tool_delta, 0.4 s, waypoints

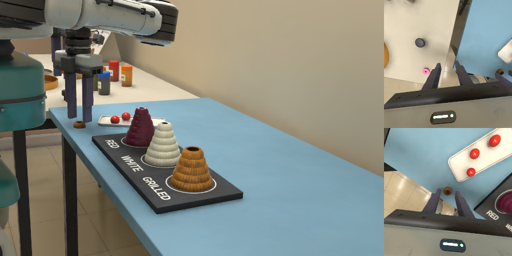R -280 330 1153, 0 100 0, 82 0 -57, 47. L -388 265 1389, 0 100 0, 75 0 -67, 45. Camera 361, 2 29 96, 100 -5 0

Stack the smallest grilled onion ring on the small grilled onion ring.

R501500517500500499500 L500500500
